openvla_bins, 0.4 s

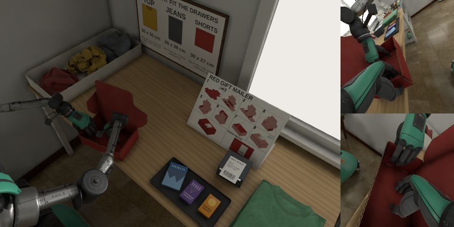R -278 132 1275, 12 74 66, -70 -41 58, 41, tips 15 19 124, 21 76 125, 4 75 125, -12 75 122, -27 77 110. L -420 104 1275, 3 66 75, -95 -22 22, 24, tips 15 -31 123, 21 -69 125, 4 -71 125, -12 -73 122, -27 -70 110. Base. Camera 1854, 1 -65 -76

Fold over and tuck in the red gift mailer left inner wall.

128 128 128 128 128 128 135 128 128 128 128 128 129 128 128 128 128 128 128 128 128 128 125 128 130 131 123 137 15 129 120 125 128 135 126 128 133 127 128 130 128 128 131 128 128 128 128
